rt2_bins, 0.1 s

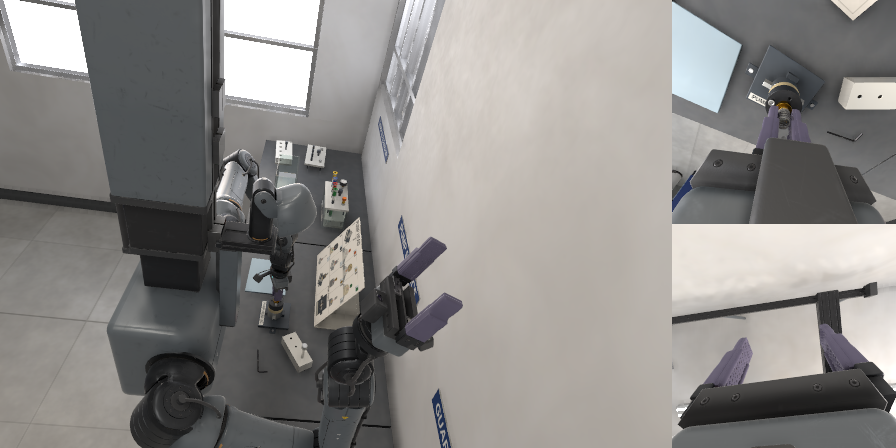R 411 -249 1029, 38 0 92, 3 100 -2, 94. L 208 479 125, 1 0 -100, 34 -94 0, 18. Base. Camera 207 -637 1398, 11 78 -62, 99 -1 17

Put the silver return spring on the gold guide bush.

0 128 128 128 128 128 128 0 128 128 127 128 128 128 255 128 128 128
